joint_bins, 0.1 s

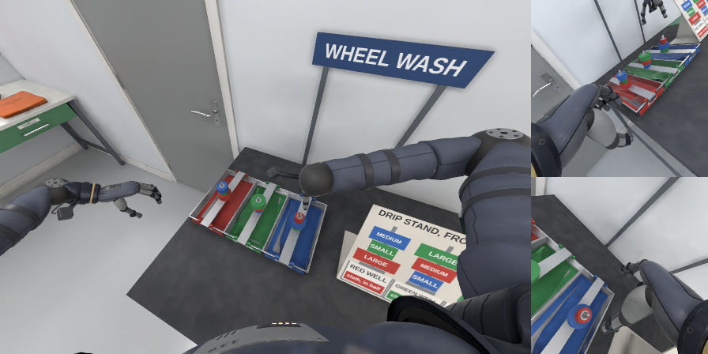R joints 86 46 -106 130 41 -97 111, 456 -199 224, 0 -9 -100, 90 -43 4, 96, tips 15 -12 123, 24 106 124, 6 106 126, -10 40 66, -21 39 59. L joints 42 64 -55 75 130 -64 -70, 504 342 166, -10 -34 -93, -50 83 -25, 60, tips 15 -9 124, 21 -84 125, 4 -84 125, -13 -84 122, -27 -86 109. Torso joints 849. Base. Head -8 50. Camera 127 -10 716, 64 -9 -77, -14 -99 0

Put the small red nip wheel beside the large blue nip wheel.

131 133 131 126 131 133 120 255 128 128 128 128 128 128 128 128 128 128 128 128 128 128 128 128 128 128 128 128 128 128 158 128 128 128 128 128 128 128 128 128 128 128 128 128 128 128 128 128 128 128 128 128
